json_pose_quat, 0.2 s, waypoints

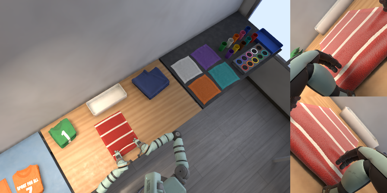R 565 -103 809, 8 3 -100, 100 1 8, 52, tips 13 7 105, 18 72 106, 3 71 105. L 576 79 810, 8 -3 -100, -99 10 -9, 53, tips 13 -5 105, 18 -71 105, 3 -72 105. Base. Camera 318 119 2662, 28 -28 -92, -61 -79 5
{"right": {"position": [0.565, -0.103, 0.809], "rotation": [0.017, 0.702, 0.711, 0.040], "gripper": 0.052, "thumb": [0.013, 0.007, 0.105], "index": [0.018, 0.072, 0.106], "middle": [0.003, 0.071, 0.105]}, "left": {"position": [0.576, 0.079, 0.810], "rotation": [0.020, -0.670, 0.741, -0.040], "gripper": 0.053, "thumb": [0.013, -0.005, 0.105], "index": [0.018, -0.071, 0.105], "middle": [0.003, -0.072, 0.105]}, "base": [0.000, 0.000, 0.000]}

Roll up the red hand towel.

{"right": {"position": [0.564, -0.102, 0.807], "rotation": [0.014, 0.702, 0.711, 0.038], "gripper": 0.046, "thumb": [0.013, 0.010, 0.105], "index": [0.018, 0.071, 0.106]}, "left": {"position": [0.576, 0.079, 0.808], "rotation": [0.016, -0.670, 0.741, -0.036], "gripper": 0.049, "thumb": [0.013, -0.010, 0.105], "index": [0.018, -0.069, 0.105], "middle": [0.003, -0.070, 0.105]}}
